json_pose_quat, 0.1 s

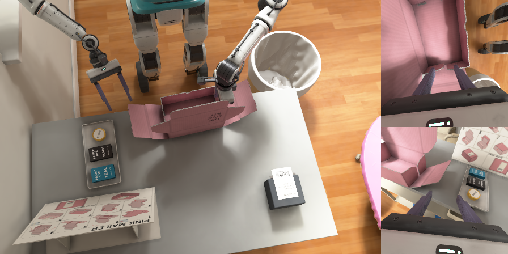R 471 -280 825, 75 23 -62, 29 -96 0, 80. L 554 117 847, 1 0 -100, -100 -1 -1, 61. Base. Camera 1061 -126 2083, -33 8 -94, 19 98 2
{"right": {"position": [0.471, -0.280, 0.825], "rotation": [0.063, -0.890, -0.134, -0.431], "gripper": 0.080}, "left": {"position": [0.554, 0.117, 0.847], "rotation": [0.002, -0.709, 0.705, -0.004], "gripper": 0.061}, "base": [0.000, 0.000, 0.000]}

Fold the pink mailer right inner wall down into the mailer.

{"right": {"position": [0.508, -0.297, 0.823], "rotation": [0.061, -0.888, -0.119, -0.439], "gripper": 0.104}, "left": {"position": [0.554, 0.118, 0.839], "rotation": [-0.001, -0.711, 0.704, 0.000], "gripper": 0.062}}
